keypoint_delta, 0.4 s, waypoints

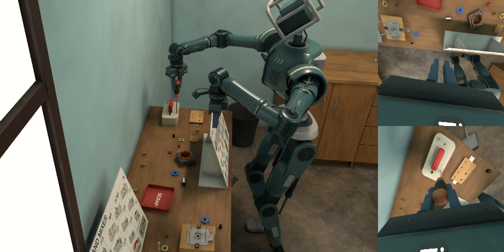R -47 1041 1898, 0 100 1, 79 -1 61, 29. L 123 903 1340, 0 100 0, 22 0 98, 13. Base. Camera 1275, 1 56 83, 100 -2 0

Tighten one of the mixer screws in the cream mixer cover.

R499504500518501526481501472 L499500500
